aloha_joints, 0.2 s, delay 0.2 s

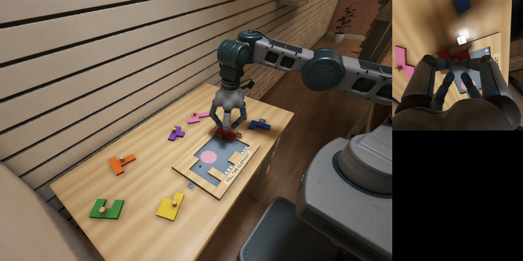R joints 105 -121 75 15 -70 90 -33, 476 48 838, 0 0 -100, -50 86 0, 29, tips 0 -24 157, 24 0 157, 0 24 157, -24 0 158. Torso joints 522. Camera 176 522 1302, 52 -53 -67, -73 -68 -3
[1.828, -2.115, 1.317, 0.258, -1.229, 1.574, -0.583, 0.18, 0.000, -0.024, 0.157, 0.024, 0.000, 0.157, 0.000, 0.024, 0.157, -0.024, 0.000, 0.158, 0.522]

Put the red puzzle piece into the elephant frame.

[1.839, -2.111, 1.357, 0.213, -1.230, 1.573, -0.576, 0.19, 0.000, -0.024, 0.157, 0.024, 0.000, 0.157, 0.000, 0.024, 0.158, -0.024, 0.000, 0.158, 0.522]
